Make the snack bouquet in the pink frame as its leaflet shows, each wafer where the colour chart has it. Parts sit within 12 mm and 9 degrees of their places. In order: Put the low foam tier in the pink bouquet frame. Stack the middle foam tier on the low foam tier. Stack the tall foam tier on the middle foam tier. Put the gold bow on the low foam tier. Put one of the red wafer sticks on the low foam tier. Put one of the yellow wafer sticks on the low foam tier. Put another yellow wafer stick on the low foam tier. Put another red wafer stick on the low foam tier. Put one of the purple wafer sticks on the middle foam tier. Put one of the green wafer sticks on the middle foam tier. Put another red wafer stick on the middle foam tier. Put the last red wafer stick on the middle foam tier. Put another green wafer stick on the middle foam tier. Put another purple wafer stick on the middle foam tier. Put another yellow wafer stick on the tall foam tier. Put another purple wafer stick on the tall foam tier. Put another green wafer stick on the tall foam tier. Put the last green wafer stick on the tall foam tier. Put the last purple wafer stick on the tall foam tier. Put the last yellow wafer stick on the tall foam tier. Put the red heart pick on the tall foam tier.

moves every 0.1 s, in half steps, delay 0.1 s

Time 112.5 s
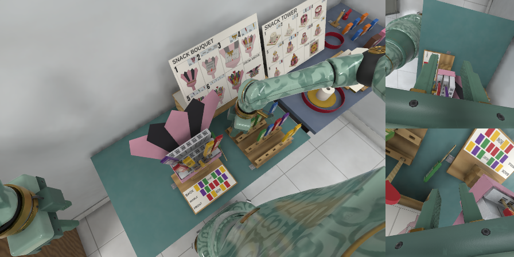C564 R523677334482598493482490402028e603602341 L426609257501600500443500582034e415560186

R495538504499536509500
R495538506499536509500
R494538506499536509500
R494538506499536509500
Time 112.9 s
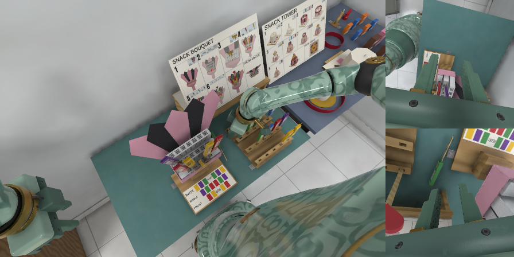C564 R522685335474597497456486411028e604607338 L426609257501600500443500582034e415560186

R495540506501538510500
R495538506503538510500
R494538508503536510500
R496538508503536510500
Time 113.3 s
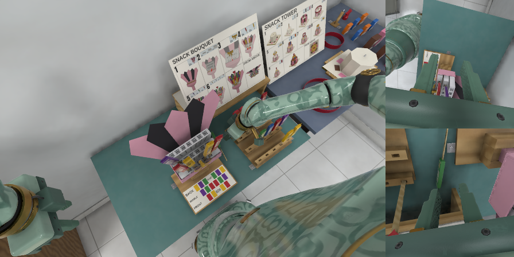C564 R521693336469595505436483425028e605613334 L426609257501600500443500582034e415560186

R496538508503538510500
R494542508503536510500
R493556511502534508500
R489570512504532507500
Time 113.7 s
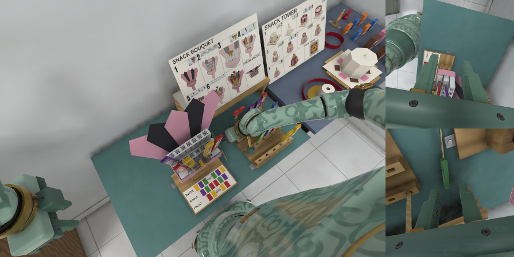C564 R519704338465592517418478448028e605621328 L426609257501600500443500582034e415560186

R487572511504520505500
R488562508501508502500
R494534506
R499510503
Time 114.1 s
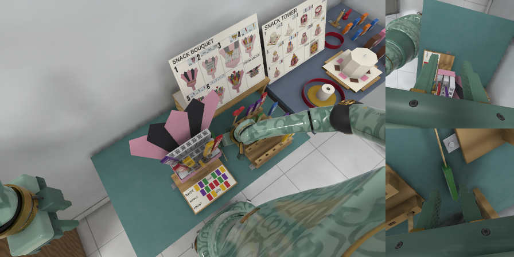C564 R516718341465591522412476459028e598629321 L426609257501600500443500582034e415560186

R500500500502500499500
hold
hold
R495516504502500499500
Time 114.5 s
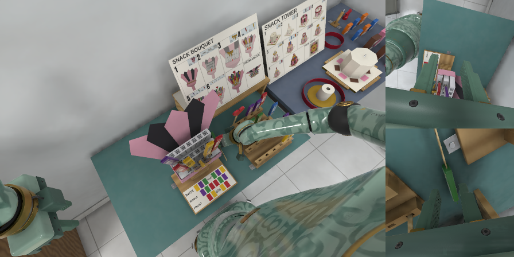C564 R516718341465591523412476459028e596630320 L426609257501600500443500582034e415560186

R488532508506500498500
R480542510506500498500e452514486
R480544510503502497500e445512486
R484536509e453510485
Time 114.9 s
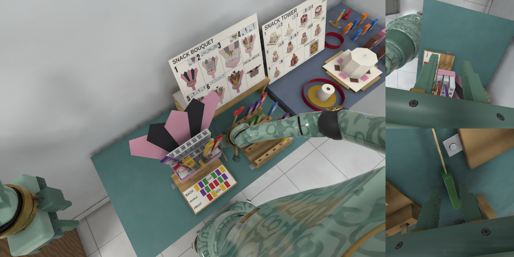C564 R513726343466591525412479458028e590632318 L426609257501600500443500582034e415560186

R492526507502500499500e467506487
R497512505
hold
R500500500
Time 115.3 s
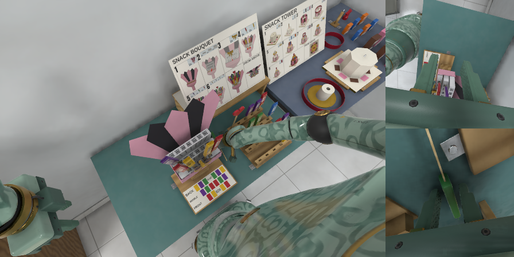C564 R511731344467591526411480458028e582633315 L426609257501600500443500582034e415560186

R500500500500500500497
hold
R500498500500500500497
hold
R500500500500500500497
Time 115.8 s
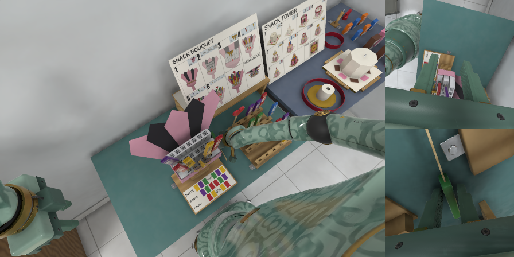C564 R511731344467591526411480458022e582633315 L426609257501600500443500582034e415560186

hold
R502498499500500500497
R502498499
R500500500500500500497
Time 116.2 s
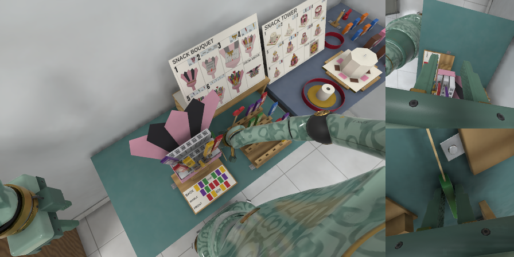C564 R511731344467591526411480458016e582633315 L426609257501600500443500582034e415560186

hold
R500500500500500500497
hold
hold
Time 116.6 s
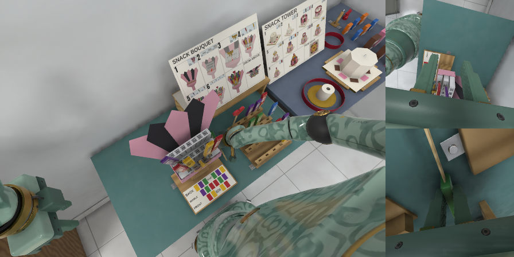C564 R511731344467591526411480458012e582633315 L426609257501600500443500582034e415560186

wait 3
R501500497
hold
R502500499
hold
hold
R510476493 L518502509501500497500
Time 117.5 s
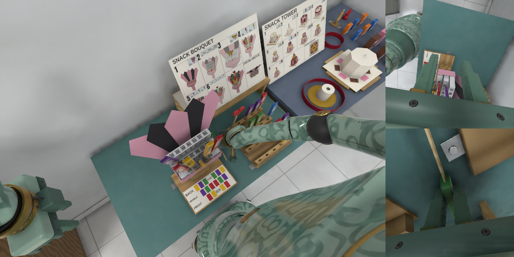C564 R511731344467591526412480458012e582633315 L426609257501600500443500582034e415560186

R519452486501498502500 L534504521503500495500
R519436488505488509500 L549504530505500494500
R517434486507478515500 L558506536506500494500
R512438490508474518500 L561508540506500492500
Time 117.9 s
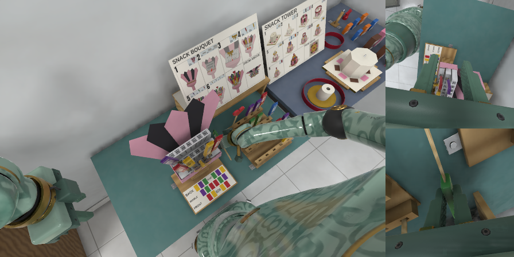C564 R514722342464589526414478455012e593631318 L433610261504600502443500582034e414559190

R508448491509472520500 L563508541505500490500
R506452492509470522500 L565508540507500489500
R506452492509470522500e546468519 L566508542508500491500
R508452491509470520500 L566508542508500491500
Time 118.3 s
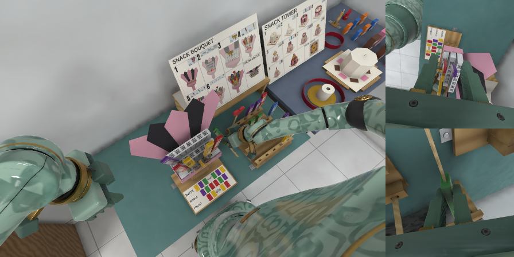C564 R517709340444580522431469434012e607626322 L448612272511599507443500582034e413559200

R508452493509472520500 L566508542508498491500
R506452494509472522500 L565508540508498491500
R508450491511470522500 L565508540507500489500
R507450489510472520500 L563506541507500489500
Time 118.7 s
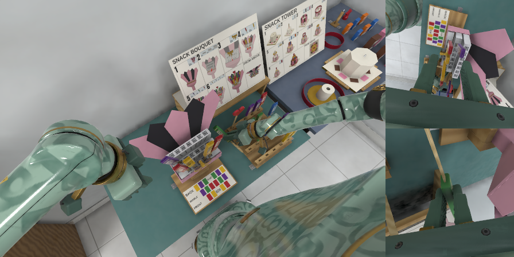C564 R518698338428568513453466419012e616619325 L462615281517598512442500582034e414559212

R508452491509472520500 L564508543506500492500
R510452491509470520500 L566508542506500492500
R510452491509470520500 L566508542508500491500e517504553
R509452489509472520500 L563506541508500491500
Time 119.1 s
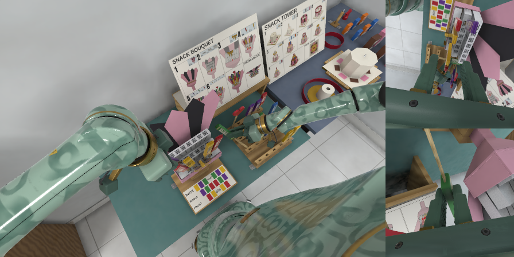C564 R520688336417556500477467409012e621612328 L477616291523596516442500582034e417561225

R511450488509472520500 L563506541508500491500
R512450490510472520500 L563506541507500489500
R512452490510472520500 L564508543507500489500
R511452488509470522500 L564508543508500491500
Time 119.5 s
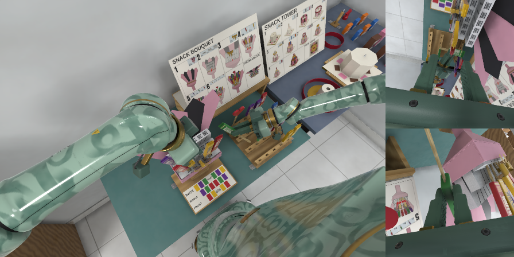C564 R523677333411544486502472404012e625605330 L491618300530593521442500582034e422563237

R512452490509470522500 L564508543508498491500
R512452490509472520500 L564506543508498491500
R513450488509472520500 L565508540508500491500
R515450487509472520500 L563510541508500491500
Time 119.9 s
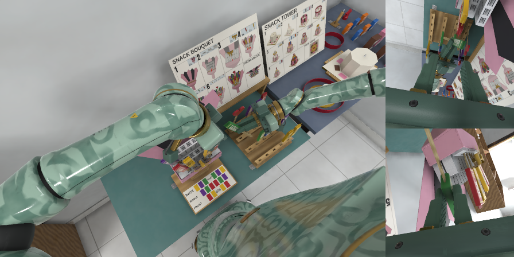C564 R525668331410533471524480405012e627601332 L503620308535590525442500581034e429567248

R515452487509470520500 L561514541508500491500
R513454489509472520500 L551524536
R513456489508474518500 L541534529503500497500
R512460490507476517500 L529536520503498497500
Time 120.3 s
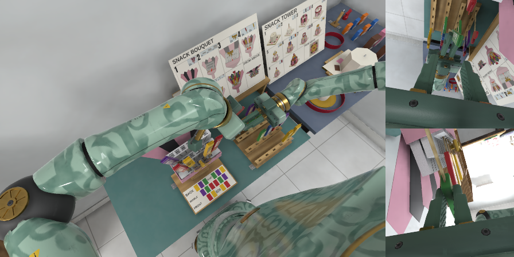C564 R529656328415521451548493413012e627598333 L518625318540587528442500582034e437572258

R508470493506482513500 L517532514
R503482495502490508500 L508518506
hold
L500500500
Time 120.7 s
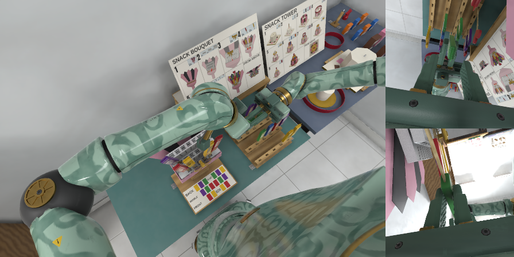C564 R531651327420517443558500419012e626597334 L521630321541586530441500581034e442577261

hold
L500502500
L506514506499500498500
L514530517501500496500
L519542521
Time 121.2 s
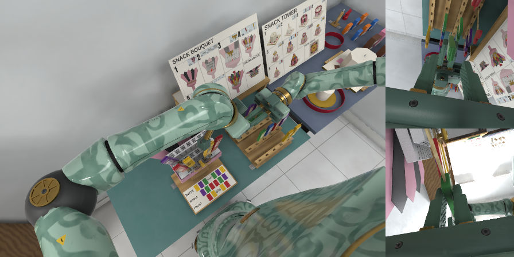C564 R531651327420517443558500419012e626597334 L522632321541586529441500581034e442578261

L522546518501500497497
L521538514501500497496
L514528510
L508514504500500500497
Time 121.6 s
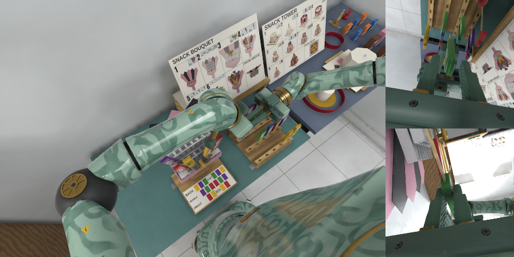C564 R531651327420517443558500419012e626597334 L527642326543585530442501581030e447586264

hold
L499500498500500500497
hold
L499498498500500500497
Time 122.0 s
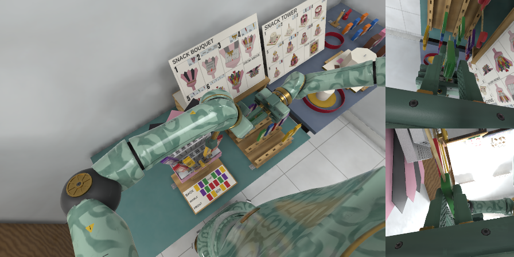C564 R531651327420517443558500419012e626597334 L527643326543585530442501581024e448587264

hold
L500498500500500500497
hold
L502500499500500500497
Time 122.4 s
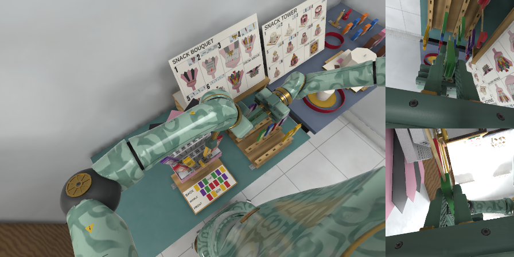C564 R531651327420517443558500419012e626597334 L527643326543585530442501581018e448587264

hold
L499500498500500500497
L499498498
L500498500500500500497
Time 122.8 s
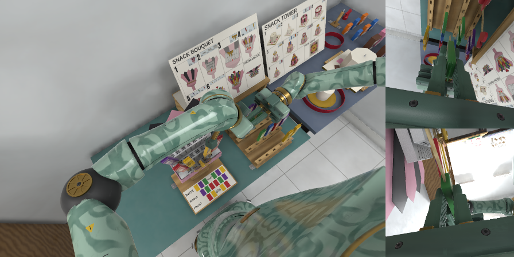C564 R531651327420517443558500419012e626597334 L527643326543585530442501581012e448587264

hold
hold
L500500500500500500496
L500500500500500500509
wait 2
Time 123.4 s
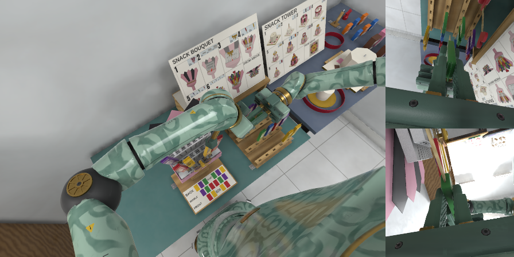C564 R531651327420517443558500418012e626597334 L527643326543585529442502581011e448587264

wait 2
R501498497502500499522
hold
R500500500
hold
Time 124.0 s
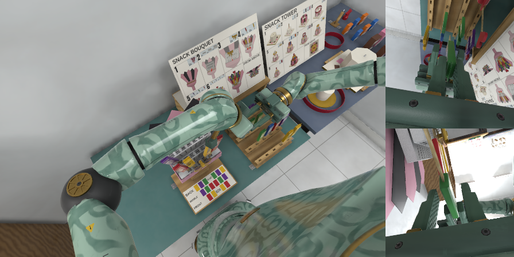C564 R531651327420517443558500418034e627597334 L527643326543585529442502581012e448587264

hold
hold
R524494517
R548492533501500497500
R558504536508500487500
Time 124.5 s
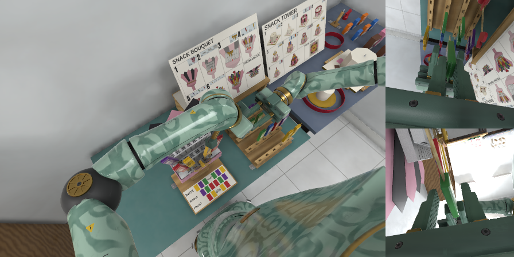C564 R533651329420517443558500418034e627596334 L527643326543585529442502581012e449587264

R554516531516500476500 L499496498
R541524523518498471500 L492484494
R532528515520498471500 L482472491501500502500
R528528514520500471500 L468464493498500507500
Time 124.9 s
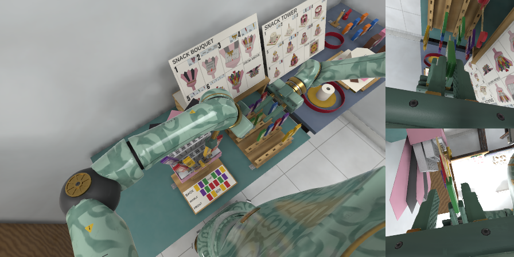C564 R544654336424535445558499419034e632590333 L527641326543585529442502581012e448586264

R530526514520500471500 L455462497493500513500
R530526514522500470500 L447468506489500518500
R530528514522500470500 L440476510488500521500
R530526516520500471500 L434480502488500521500
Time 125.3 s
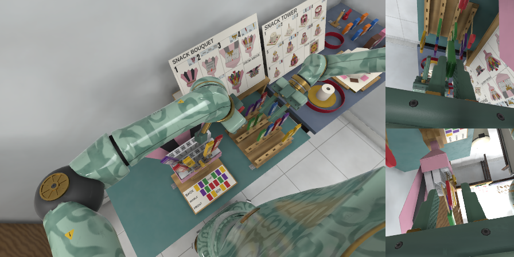C564 R550660339434559453558500418034e635585332 L518634325536590526442500581012e445577263

R532526515520500471500 L427482489487500519500
R532526515522500470500 L429486474490500516500
R530524514520500471500 L434490462493500511500
R532524515519500469500 L436494455494500508500
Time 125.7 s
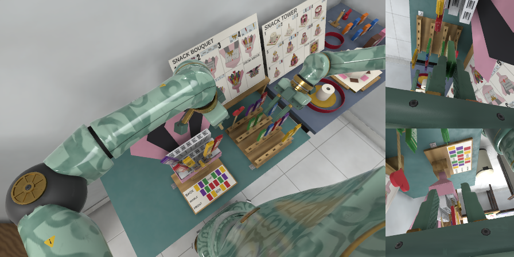C564 R557666343449578464558500418034e637582332 L503630323523596518442499581012e441570261

R533524517521500468500 L437496455494500508500
R532524515522498470500 L439496454494500508500
R532524515520498471500 L440496456494500506500
R533522517520500471500 L443502459495500506500
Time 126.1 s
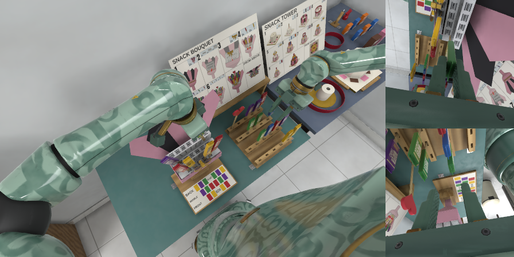C564 R564671347468592478558500418034e636581332 L489629314518597514442499581012e432566252

R533522517522500470500e485496511 L451510465497500503500
R533526517522500470500 L462514472
R533534517518500471500 L472516479
R525546513514500479500 L486510490
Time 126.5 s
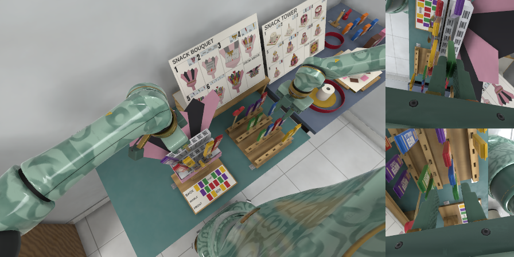C564 R571677351489599493558501418034e633581335 L478630306515598512442499581012e426566244

R513548508509500489500
R507532502505500494500 L502500499
hold
hold
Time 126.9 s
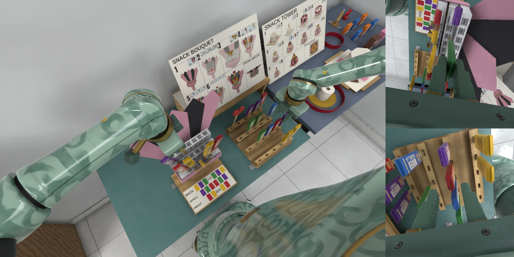C564 R574685353500600500557500418034e628584337 L476632305515598512442499581012e424567242

hold
hold
hold
L496508495
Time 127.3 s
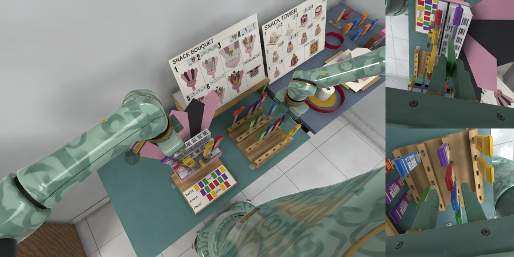C564 R574686353500600501558500418034e628584337 L476632305515598512442499581012e424567242

L494516489
L494520487501502502500
L494518489
R500500500 L498520494
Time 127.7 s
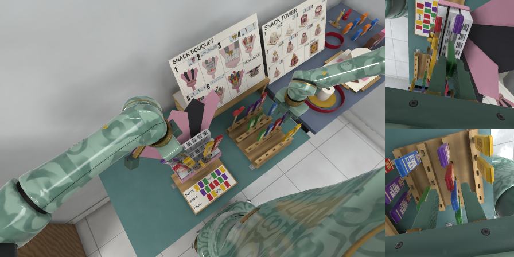C564 R574686353500600501558500418034e628584337 L475635303514598512442499582012e424569241

L502526499
L505532503
L505534503
L505532503
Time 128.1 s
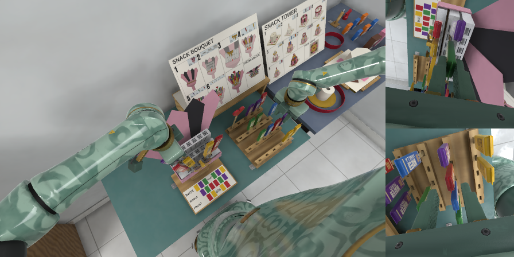C564 R574686353500600501558500418034e628585337 L475642303514598511443499582012e424573241

L505526503
L503514501
hold
hold
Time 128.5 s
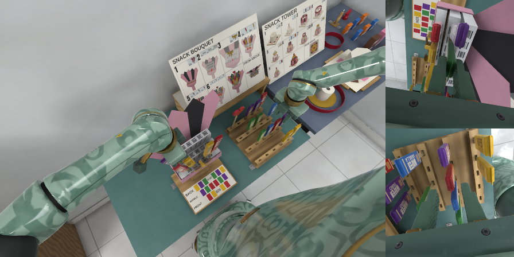C564 R574686353500600501558500418034e628585337 L476647303514598511442499582012e425576242

L500498500500500500510
hold
hold
L501500497
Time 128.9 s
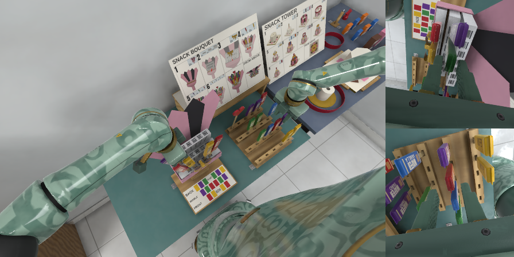C564 R574686353500600501558500418034e628585337 L476647304514598511442499582022e425576242

hold
hold
hold
L495474497
L491446492
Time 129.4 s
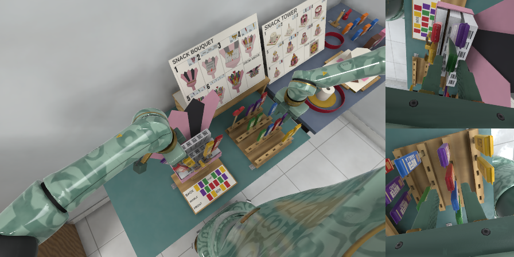C564 R574686353500600501558500418034e628585337 L476647303514598511442499582022e425576242

L482428483
L470424472
L452442454
L436464438
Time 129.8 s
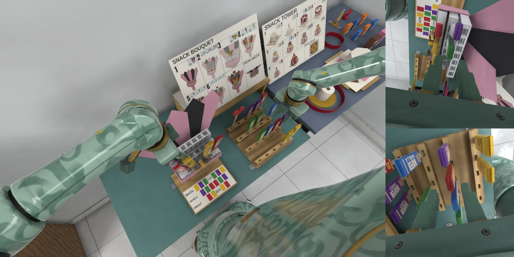C564 R574686353500600501558500418034e628585337 L473635301514598512442498582022e421567236

L430476432
L430480430
L430482430
L430484430
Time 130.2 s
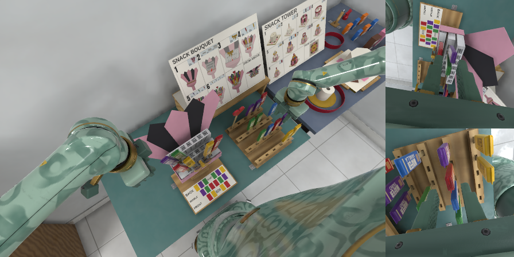C564 R574686353500600501558500418034e628585337 L460626288514598512442498582022e414565217

L430482430
L428482431
L430482432
L433484433
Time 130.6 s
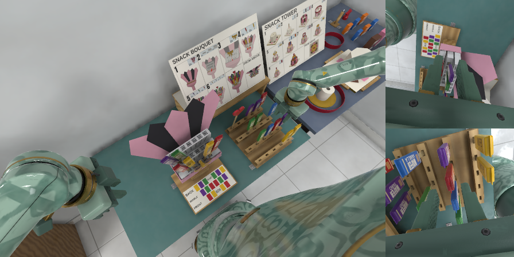C564 R574686353500600501558500418034e628585337 L443622271514598512443498582022e413565195

L440486443
L453488456
L473494475
L491498490
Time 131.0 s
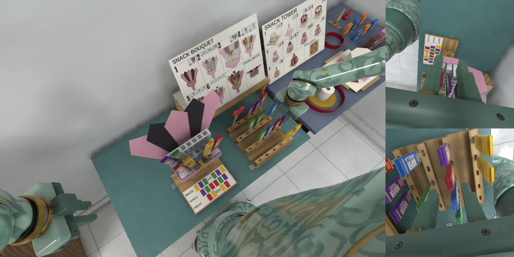C564 R574686353500600501558500418034e628585337 L430619258515598512443498582022e415566180

hold
hold
R500514500500500500497
R500528500501500502496
